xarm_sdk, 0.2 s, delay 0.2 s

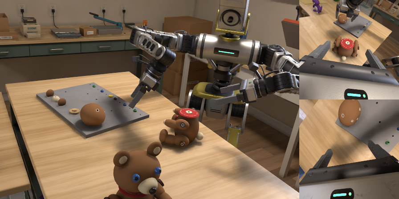R 572 -307 144, 21 -47 -86, -96 -26 -10, 110. L 542 17 213, -6 -90 -43, -100 6 0, 110. Base. Camera 1607 17 625, -89 -22 -40, -28 96 8
right.set_servo_cartesian([571.7, -307.4, 144.1, -173.6, -30.5, -78.2])
right.set_gripper_position(850)
left.set_servo_cartesian([542.5, 17.1, 213.5, 180.0, -64.8, -93.6])
left.set_gripper_position(850)
base.move(0.0, 0.0, 0.0)

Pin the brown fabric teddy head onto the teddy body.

right.set_servo_cartesian([594.4, -416.9, 125.9, -167.5, -33.2, -106.9])
left.set_servo_cartesian([542.5, 17.2, 213.4, 180.0, -64.8, -93.7])
